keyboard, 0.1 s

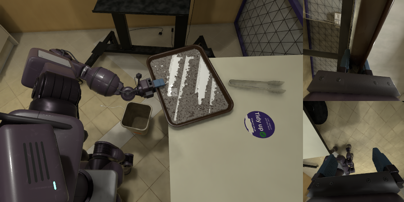R 157 564 -359, 0 100 1, -1 1 -100, 94. L 0 768 487, 96 1 29, 1 -100 -1, 22. Camera 1537, -6 89 46, 100 7 0

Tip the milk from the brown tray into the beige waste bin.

L> r2 x22
